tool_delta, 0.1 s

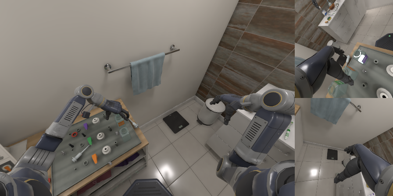R 346 439 308, 0 100 0, -12 0 99, 96, tips 15 -12 123, 21 106 124, 4 106 125, -13 107 122, -28 104 102. L -181 563 350, 0 100 0, -100 0 -3, 96, tips 15 12 123, 23 -105 125, 6 -107 125, -10 -40 66, -21 -39 60. Base. Head -2 47. Camera 727, 0 74 67, 100 0 0

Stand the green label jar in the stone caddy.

R502500499500499500500t500500500 L500502500500500500500t500500500i500498500m500500500r500500500l501500499 B505483486
